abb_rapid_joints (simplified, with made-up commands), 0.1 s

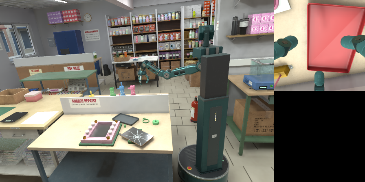R joints -56 68 56 -19 -86 -156, 465 504 230, 3 1 -100, -90 -44 -3, 76, tips 0 -47 152, 40 23 152, -40 23 152. Torso joints 656. Base. Camera -1383 860 827, 93 -14 -35, -18 -98 -9
MoveAbsJ [-56.1,67.7,56.0,-19.4,-86.4,-155.7], v10, fine, tool0;
g_MoveTo 76.5;
Set_thumb [0.0,-46.8,152.2];
Set_index [40.1,23.2,152.2];
Set_middle [-40.3,23.2,152.1];
Set_torso [656.0];
Set_base [0.0,0.0,0.0];

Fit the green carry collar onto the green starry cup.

MoveAbsJ [-56.0,67.6,56.3,-19.3,-86.5,-155.8], v500, fine, tool0;
g_MoveTo 77.2;
Set_thumb [0.0,-47.3,152.2];
Set_index [40.7,23.0,152.3];
Set_middle [-40.8,23.0,152.2];
Set_base [-17.7,-0.9,6.6];
